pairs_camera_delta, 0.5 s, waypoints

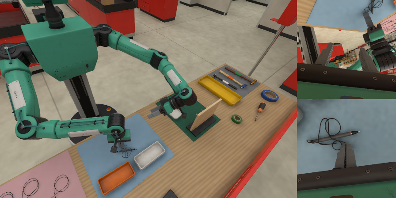R -150 250 798, -4 68 73, -99 6 -11, 1. L 17 76 776, -83 42 37, -25 32 -91, 60. Camera 779, 5 -68 -73

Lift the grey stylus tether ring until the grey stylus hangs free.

R: position x=-3 y=-9 z=+11 rotation rx=+0.0 ry=+0.0 rz=+0.0 grip=+2 | L: rotation rx=-0.1 ry=+0.0 rz=-0.1
